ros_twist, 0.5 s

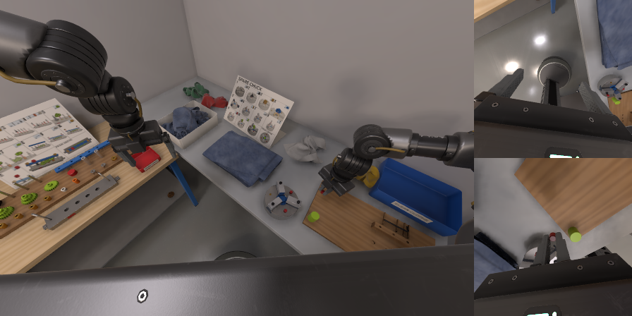R 391 -385 147, 0 0 -100, -92 -39 0, 12. L 431 238 369, 0 0 -100, 22 -97 0, 110. Base. Camera 124 -4 760, 60 -3 -80, -6 -100 0

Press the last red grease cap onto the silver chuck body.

right_twist: {linear: {x: 0.048, y: 0.213, z: 0.003}, angular: {x: 0.00, y: 0.00, z: 0.00}}
right_gripper: {position: 0.000}
left_twist: {linear: {x: 0.000, y: 0.000, z: 0.000}, angular: {x: 0.00, y: 0.00, z: 0.00}}
left_gripper: {position: 0.110}
cmd_vel: {linear: {x: 0.000, y: 0.000}, angular: {z: 0.000}}
